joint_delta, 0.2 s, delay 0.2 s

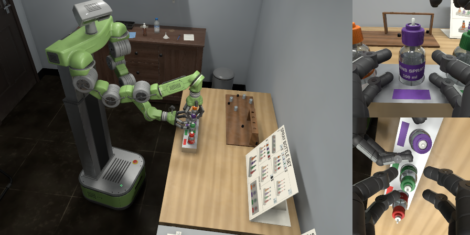R joints -19 50 38 25 60 -149 49, 644 -6 159, 0 0 -100, 87 50 0, 33, tips 19 -25 147, 18 25 147, -18 24 147, -18 -24 146. L joints -35 -32 79 35 -76 -55 -160, 616 44 70, 97 20 -9, 20 -98 0, 53, tips 18 35 147, 18 -34 147, -18 -34 146, -18 35 147. Torso joints 667. Base. Camera 950 -1288 1254, -23 73 -65, 95 32 2

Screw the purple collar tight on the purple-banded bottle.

R488501492506498503005501t500500500i500500500m500500500r500500500 L511522487488492514500501t500501500i500501500m500501500r500500500 T502 B500500500
